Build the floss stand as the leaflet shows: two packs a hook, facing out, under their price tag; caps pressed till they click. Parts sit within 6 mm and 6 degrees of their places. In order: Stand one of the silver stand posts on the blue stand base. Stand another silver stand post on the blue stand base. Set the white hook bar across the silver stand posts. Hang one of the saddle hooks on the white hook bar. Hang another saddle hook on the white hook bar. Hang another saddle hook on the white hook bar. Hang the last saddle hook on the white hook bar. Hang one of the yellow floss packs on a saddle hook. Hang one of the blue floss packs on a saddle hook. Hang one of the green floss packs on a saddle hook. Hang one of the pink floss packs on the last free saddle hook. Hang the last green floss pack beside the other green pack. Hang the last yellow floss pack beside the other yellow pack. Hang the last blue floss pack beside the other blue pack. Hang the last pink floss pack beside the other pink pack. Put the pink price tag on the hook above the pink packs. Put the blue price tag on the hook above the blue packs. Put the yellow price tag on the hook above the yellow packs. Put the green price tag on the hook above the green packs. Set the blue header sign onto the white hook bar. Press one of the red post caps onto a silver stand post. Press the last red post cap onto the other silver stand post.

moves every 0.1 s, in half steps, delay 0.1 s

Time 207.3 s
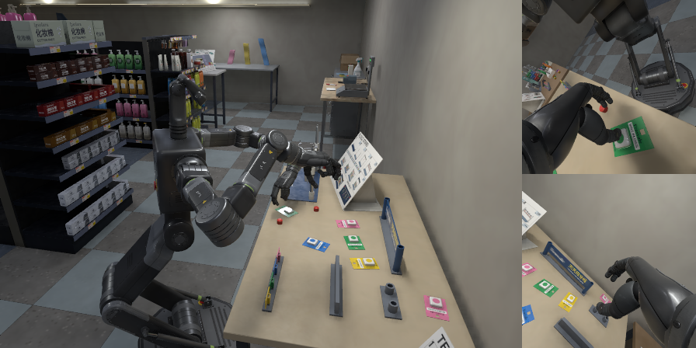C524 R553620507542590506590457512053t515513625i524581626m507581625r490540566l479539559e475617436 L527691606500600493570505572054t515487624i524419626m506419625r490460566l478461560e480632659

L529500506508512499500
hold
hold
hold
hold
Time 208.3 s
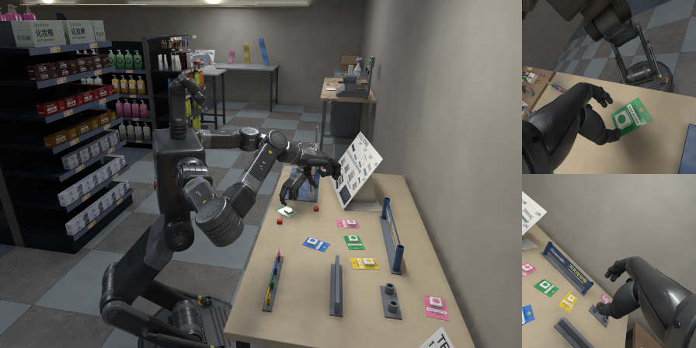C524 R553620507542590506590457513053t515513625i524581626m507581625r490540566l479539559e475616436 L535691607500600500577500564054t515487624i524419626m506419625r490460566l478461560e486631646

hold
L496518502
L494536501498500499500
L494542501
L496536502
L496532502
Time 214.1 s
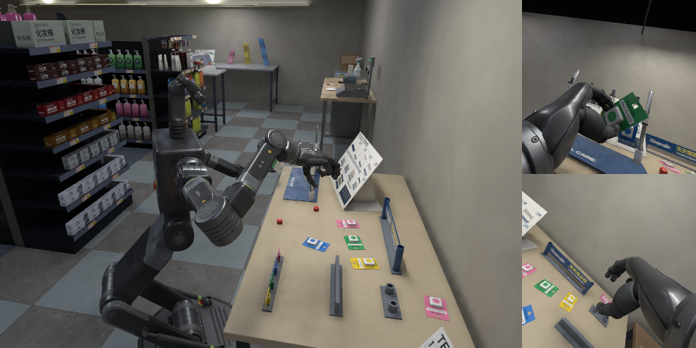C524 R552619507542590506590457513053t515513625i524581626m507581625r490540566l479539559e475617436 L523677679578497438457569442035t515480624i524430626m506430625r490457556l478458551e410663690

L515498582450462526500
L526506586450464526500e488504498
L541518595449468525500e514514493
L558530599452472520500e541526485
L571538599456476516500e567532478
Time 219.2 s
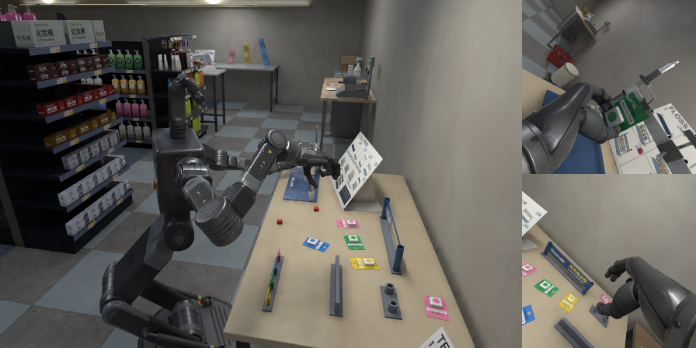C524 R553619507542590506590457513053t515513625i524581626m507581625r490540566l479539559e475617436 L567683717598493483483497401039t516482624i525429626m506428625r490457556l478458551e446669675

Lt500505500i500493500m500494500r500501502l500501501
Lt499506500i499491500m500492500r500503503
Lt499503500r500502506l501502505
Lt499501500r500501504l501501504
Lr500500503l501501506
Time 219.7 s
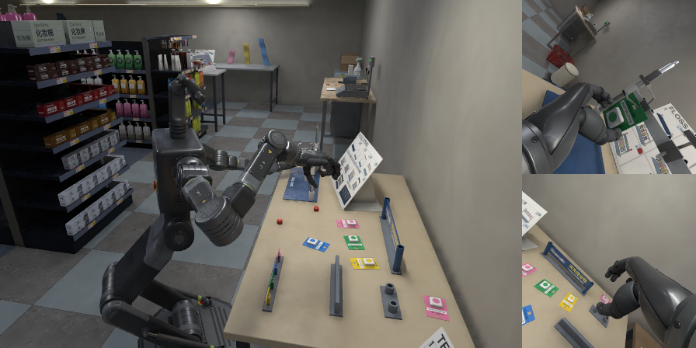C524 R553619507542590506590457513053t515513625i524581626m507581625r490540566l479539559e475617436 L567683717598493483483497401053t516487625i524419626m506420625r490460560l478460554e446669675

Lr500500502
Lr500500502l500501504
Lr500500502l500500502
Lr500500502l500500501
Lr500500502
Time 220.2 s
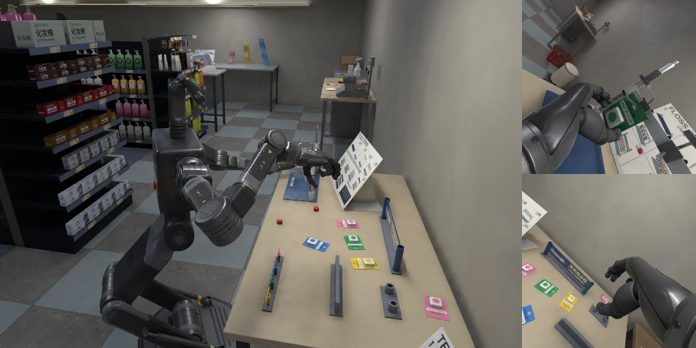C524 R553619507542590506590457513053t515513625i524581626m507581625r490540566l479539559e475617436 L567683717598493483483497401053t515487624i524419626m506419625r490460564l479461559e446669675

Lr500500502
hold
hold
Le499512492
Le501520483
Le502524478
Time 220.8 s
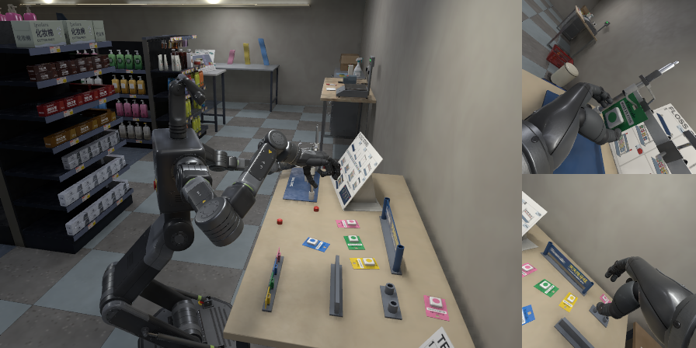C524 R553620507542590506590457513053t515513625i524581626m507581625r490540566l479539559e475617436 L567683717598493483483497401053t515487624i524419626m506419625r490460566l479461559e446670674

Le503520477
Le505520478
Le504516480
Le504514483
hold
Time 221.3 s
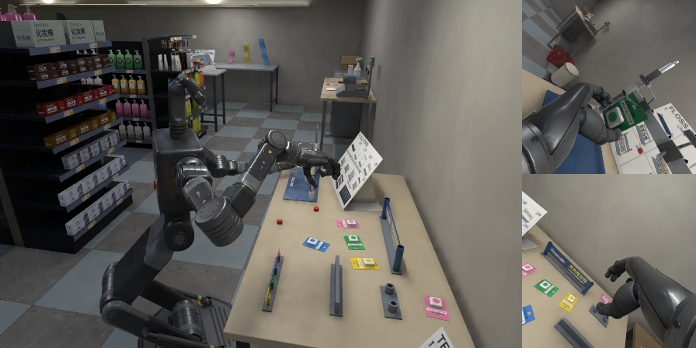C524 R553620507542590506590457513053t515513625i524581626m507581625r490540566l479539559e475617436 L567683717598494483483497402053t515487624i524419626m506419625r490460566l479461559e447675669

hold
hold
L469502506
L439504512
L418504518
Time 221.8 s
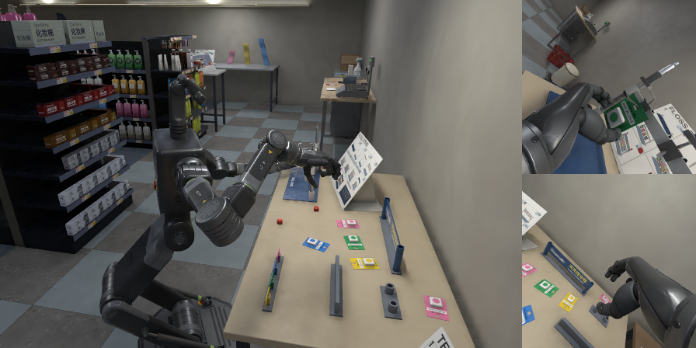C524 R553620507542590506590457513053t515513625i524581626m507581625r490540566l479539559e475617436 L563684718598494483483497401053t515487624i524419626m506419625r490460566l479461559e445677668

L416500517
L414504517
L410504509502502501500
L410500478514504511500
L410496442527508524500e419560431
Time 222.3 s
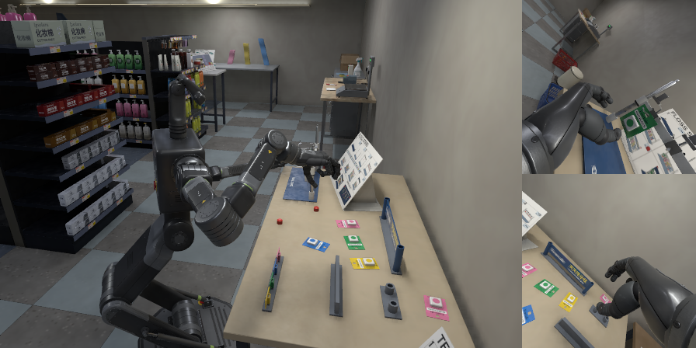C524 R552619507542590506590457513053t515513625i524581626m507581625r490540566l479539559e475617436 L541685721598495483483498402053t515487624i524419626m506419625r490460566l479461559e425686668

L416492413539510537500
L427488399545510542500
L450490394549510545500
L474492399549510548500
L497492402550510549500
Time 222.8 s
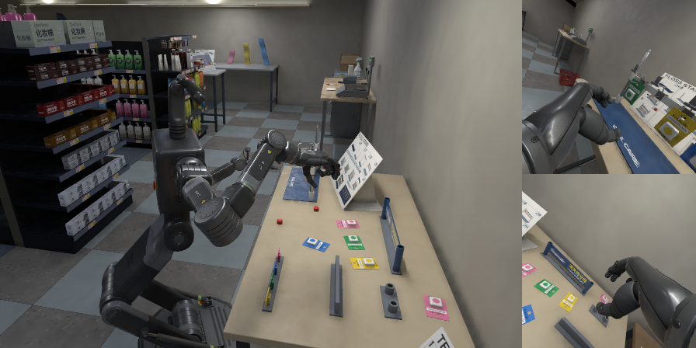C524 R552619507542590506590457513053t515513625i524581626m507581625r490540566l479539559e475617436 L523684698592535481471525408053t515487625i524419626m506419625r490460566l479461559e408699649

L512494406549508551500
L518492411548506549500
L518492414548506549500
L517494413548506549500
L517496413548506549500
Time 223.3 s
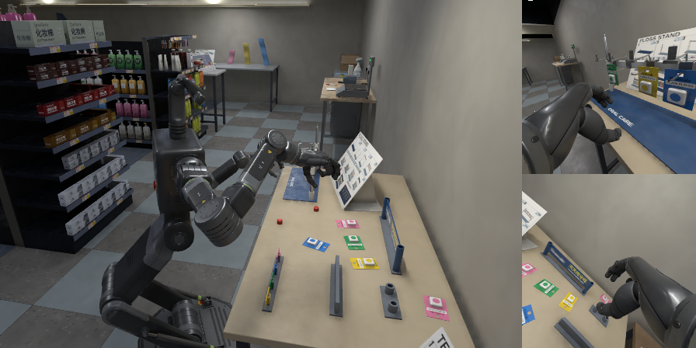C524 R552619507542590506590457513053t515513625i524581626m507581625r490540566l479539559e475617436 L525685676566576501451544425053t515487625i524419626m506419625r490460566l479461559e414701643

L517496410546510548500
L516496407545514550500
L518496406540522549500
L518498406533532548500e571474517
L515498409523544545500e566466530
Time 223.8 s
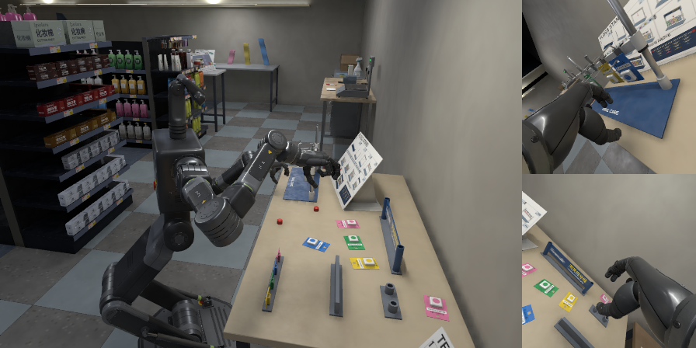C524 R552619507542590506590457513053t515513625i524581626m507581625r490540566l479539559e475617436 L528684653532590529424542451053t515487625i524419626m506419625r490460566l479461559e430699641

L513498418513550541500e562462535
L512500425504556539500e558466524
L513500428498558540500e558468511
L511498429497558539500e560462513
L513496430495558537500e563452518
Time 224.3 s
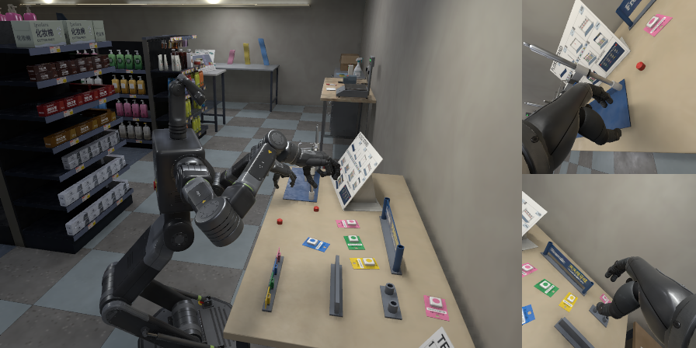C524 R552619507542590506590457513053t515513625i524581626m507581625r490540566l479539559e475616436 L530685632511595528401512496053t515487625i524419626m506419625r490460566l479461559e446691647

L513498430495558537500e562446519
L513498430495558537500e565436522
L511498429496556536500e564432516
L510498434495552535500e562430509
L508498442496542527500e552438503
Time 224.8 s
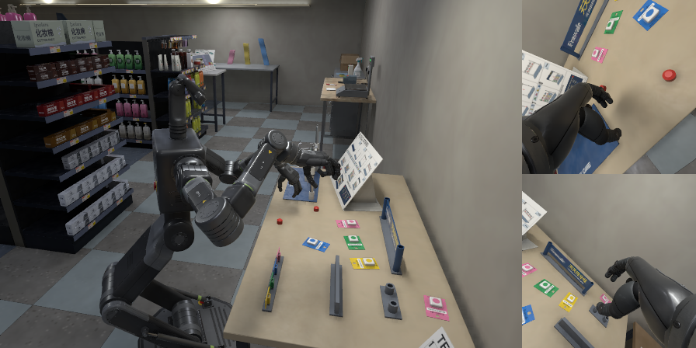C524 R553619507542590506590457513053t515513625i524581626m507581625r490540566l479539559e475616436 L533685614492596527412480544053t515487625i524419626m506419625r490460566l479461559e462676652

L506498461495528519500e537452502
L502498478497516510500e520474501
hold
hold
hold
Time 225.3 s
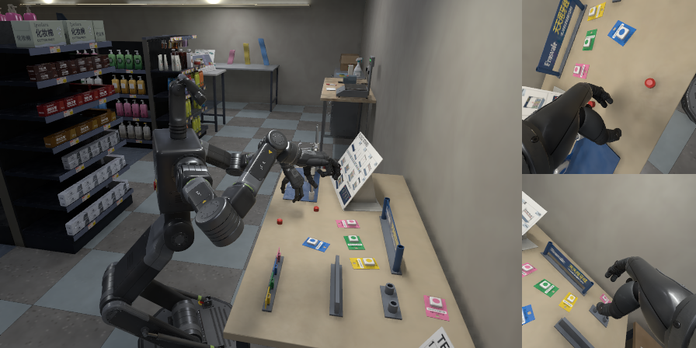C524 R553620507542590506590457513053t515513625i524581626m507581625r490540566l479539559e475616436 L534685607485595527425471560053t515487625i524419626m506419625r490460566l479461559e470666652

B503500497
B513498485
B528495468
B541492453
B549491445
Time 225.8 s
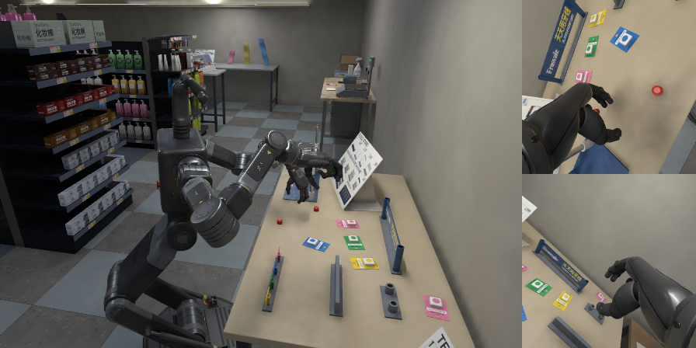C524 R555619500543590504590457507053t515513625i524581626m507581625r490540566l479539559e475616435 L543684601488595528429472564053t515487625i524419626m506419625r490460566l479461559e479666651

B551491442
B547492446
B537493456
B523495473
B509498489
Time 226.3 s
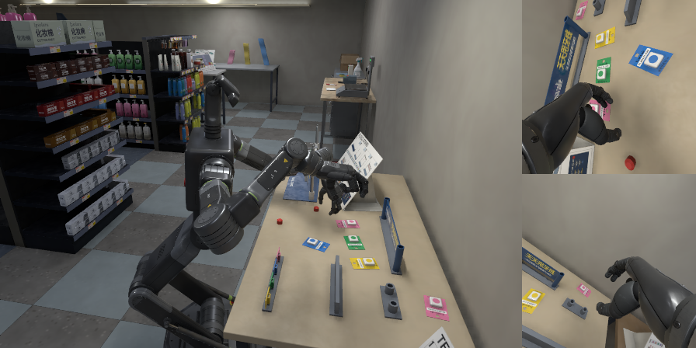C524 R567620478542591496590458490053t515513625i524581626m507581625r490540566l479539559e474617429 L573685580492595530442471576053t515487625i524419626m506419625r490460566l479461559e520666640

hold
hold
hold
hold
hold
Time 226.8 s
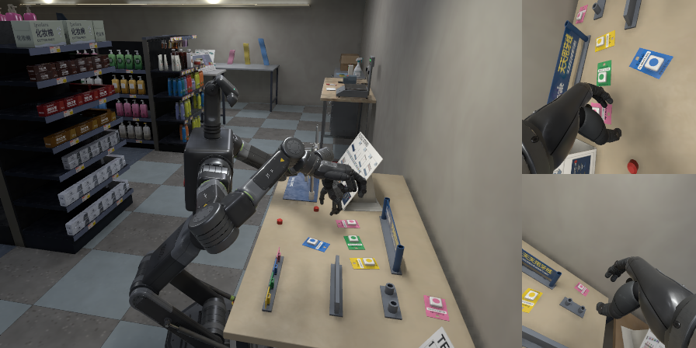C524 R566619478543590496590457490053t515513625i524581626m507581625r490540566l479539559e473616429 L573684579493595530442472577053t515487625i524419626m506419625r490460566l479461559e523666639

hold
hold
hold
hold
L515502504494510501500e504488511
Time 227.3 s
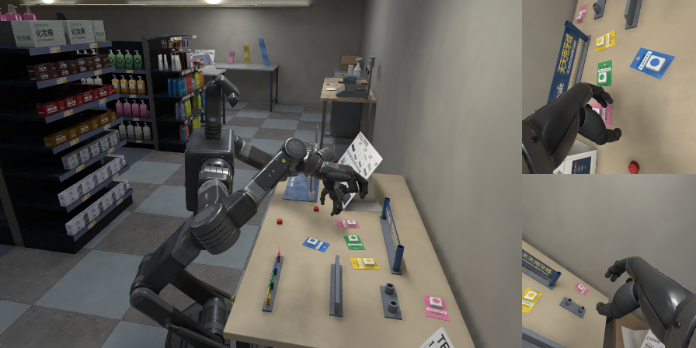C524 R566619477542590496590457489053t515513625i524581626m507581625r490540566l479539559e473616429 L574684579493595530442471577053t515487625i524419626m506419625r490460566l479461559e523666639

L531506507489520501500e506478521
L551508513483532502500e508478519
L561512514479540501500
L571514517476546501500
L573514515474548500500
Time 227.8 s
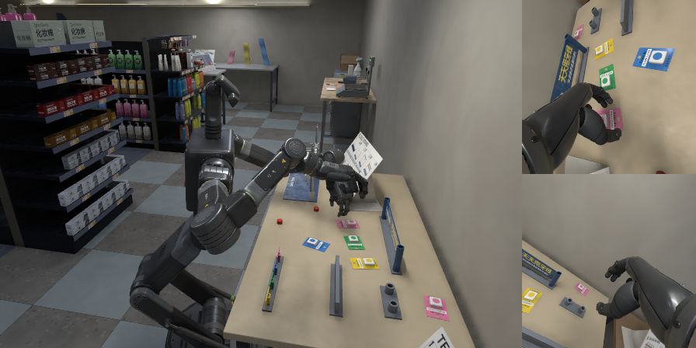C524 R566620477542590496590457490053t515513625i524581626m507581625r490540566l479539559e473616429 L585687580497598519464481591053t515487625i524419626m506419625r490460566l479461559e525662642

L568514514476546501500
L561512514479542501500
L547508512483532499500
L529504508488520498500
L513502506494510498500
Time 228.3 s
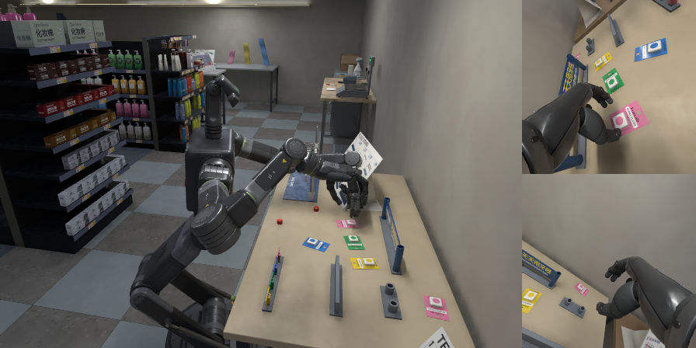C524 R567620477542590496590457489053t515513625i524581626m507581625r490540566l479539559e473616429 L600691583499600501497499600053t515487625i524419626m506419625r490460566l479461559e531653633

hold
hold
hold
hold
L497516500
L498534499
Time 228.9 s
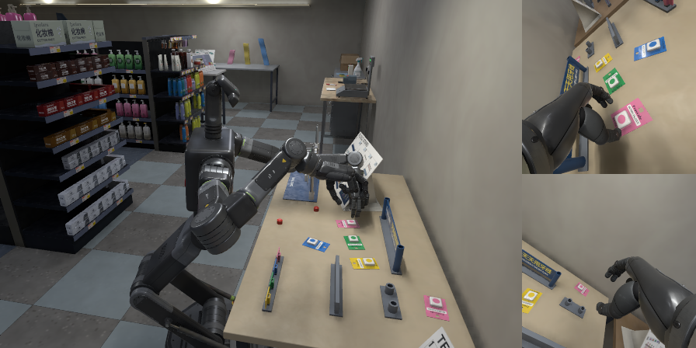C524 R566620477542590496590457489053t515513625i524581626m507581625r490540566l479539559e473616429 L601691583500600500500500600053t515487625i524419626m506419625r490460566l479461559e532651630

L498542499
L499536502
L497534503
L497532503
L499518502
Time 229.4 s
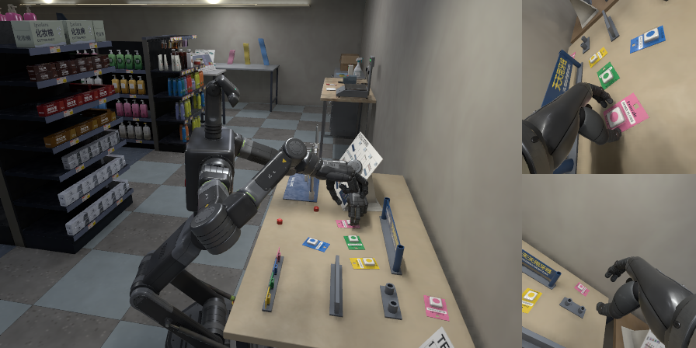C524 R566620477542590496590457489053t515513625i524581626m507581625r490540566l479539559e473616429 L601701583500600500500500600053t515487625i524419626m506419625r490460566l479461559e532653629

hold
hold
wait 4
L497496503
hold
hold
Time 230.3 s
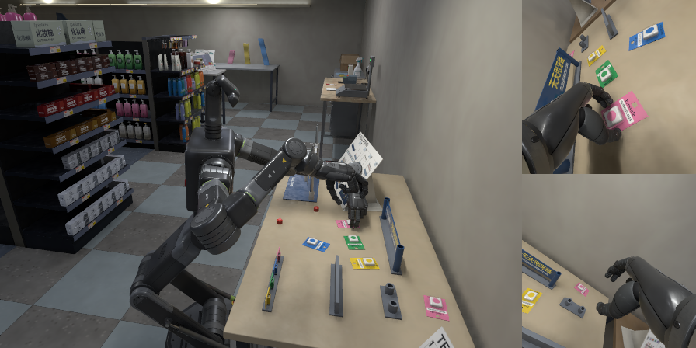C524 R566620477542590496590457489053t515513625i524581626m507581625r490540566l479539559e473616429 L602703583500600500500500600053t515487625i524419626m506419625r490460566l479461559e531654628

hold
Lt500495500i500505500m500505500
hold
Lt500495500i500505500m500505500
Lt500496500i500506500m500505500
Lt500496500i500506500m500505500
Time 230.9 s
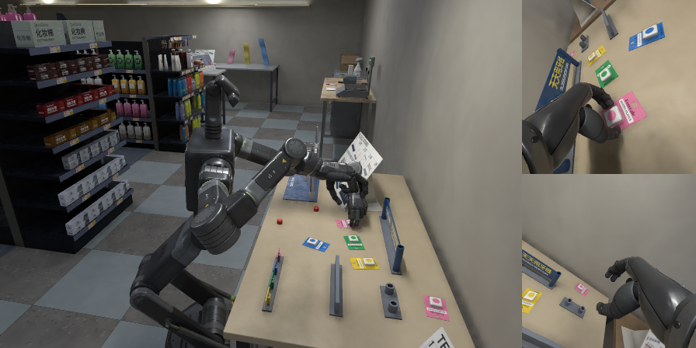C524 R566620477542590496590457489053t515513625i524581626m507581625r490540566l479539559e473616429 L601703583500600500500500600043t515482625i524424626m506424625r490460566l479461559e531654628

Lt500496500i500506500m500505500
Lt500499500i500507500m500505500
Lt500497499i500503499m500501499
L499498502t500492499i499503499m500502499r500500499l500500499
Lt501486497i499504498m500503498r500500497l501500497
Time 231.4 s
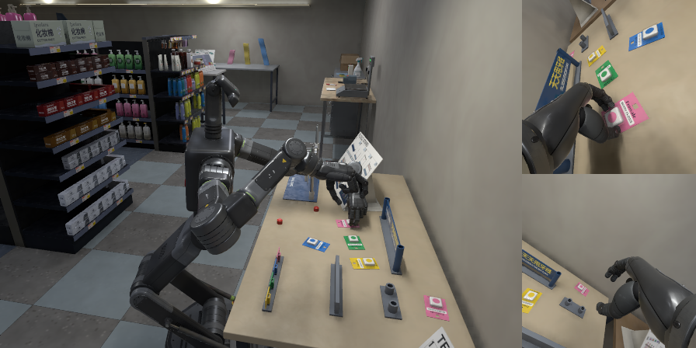C524 R566620477542590496590457489053t515513625i524581626m507581625r490540566l479539559e473616429 L601703583500600500500500600037t515482625i524430626m506429625r490460566l479461559e531654628

Li499505499m500504499
Li500507499m500506499r500500497
Lt501489498r500500497l500500498
Ll500500498
Lr500500497l500500498
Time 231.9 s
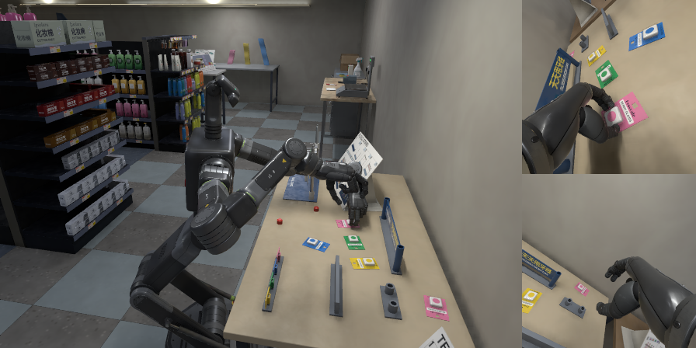C524 R566620477542590496590457489053t515513625i524581626m507581625r490540566l479539559e473616429 L602703583500600500500500600035t515479624i524429626m506429625r491460562l479461556e531654628

L499496502r500500497l500499498
L499482502
L499464502t501488498r499499498l500499498
L499446502
L496438502502500501500
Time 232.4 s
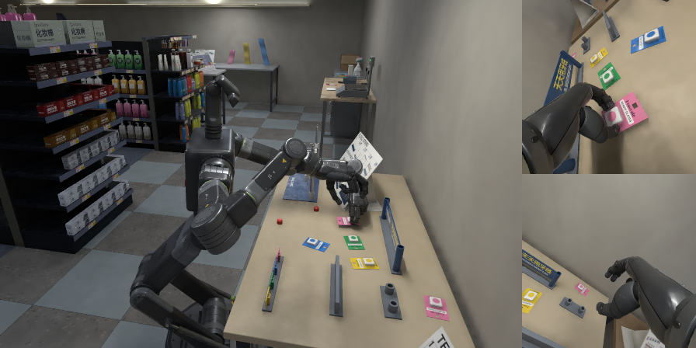C524 R566620477542590496590457489053t515513625i524581626m507581625r490540566l479539559e473616429 L602698583500600500500500600035t515479624i524430626m506429625r490460558l479459553e532653629

L496442502r500499499l500499499
L497454503
L499474502
Li499507498r500499499
hold
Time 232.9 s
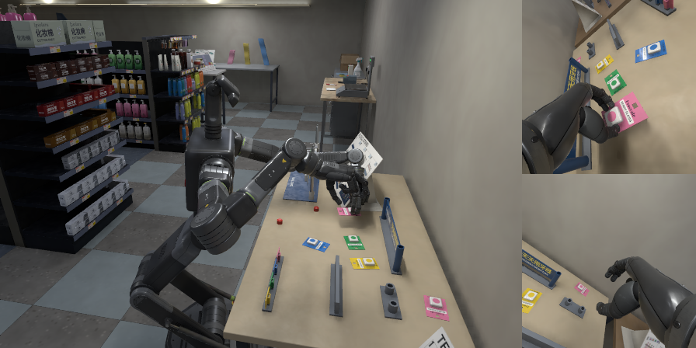C524 R566620477542590496590457489053t515513625i524581626m507581625r490540566l479539559e473616429 L601688583500600501500499600035t515479624i524430626m506429625r490459557l478458552e533649630

hold
B496498500
B485492500
B473485500
B466482499
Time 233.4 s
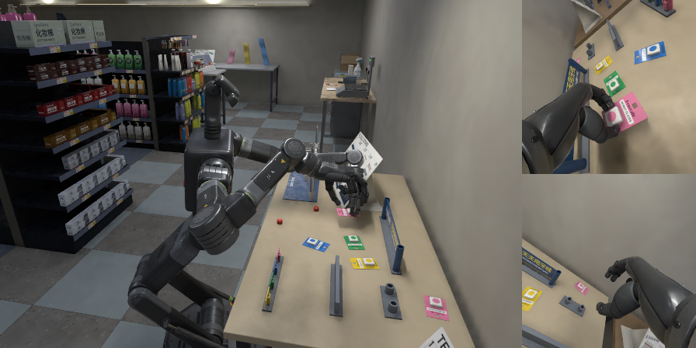C524 R564620476542591495590458490053t515513625i524581626m507581625r490540566l479539559e471617427 L599689581499600500500500600035t515480624i524430625m506429625r490458556l478458551e531649629

B469484499
B481489499
hold
hold
hold
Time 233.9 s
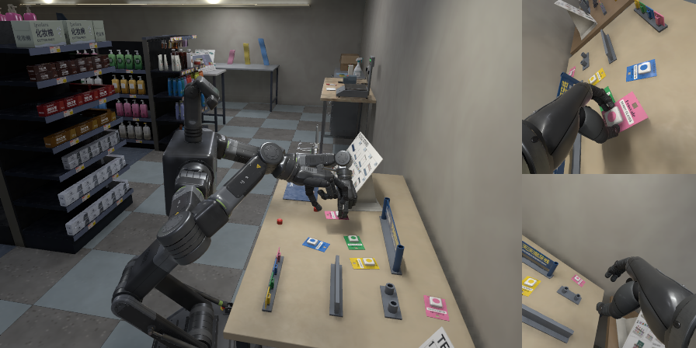C524 R551619467543590496590457489053t515513625i524581626m507581625r490540566l479539559e459616420 L587687573500600501500499600035t515480624i524430625m506429625r490458556l478458551e519649621

Lt502488498m500505498r500499499l500500499
hold
hold
hold
hold
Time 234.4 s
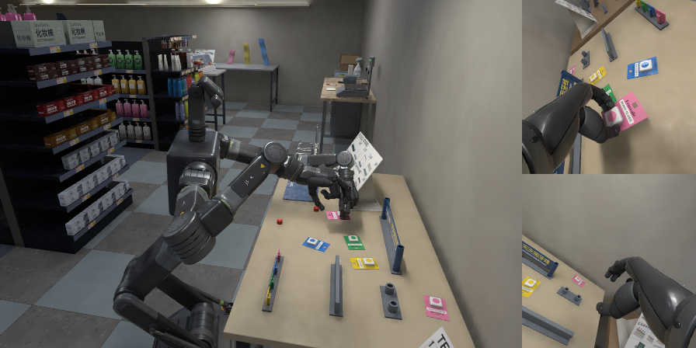C524 R552619468543590496590457489053t515513625i524581626m507581625r490540566l479539559e459617420 L588687573500600501500499600035t516480624i524430625m506430625r490457556l478458551e520649621

hold
hold
L469490506494494501500
L441484512487488500500
L415480521483484502500
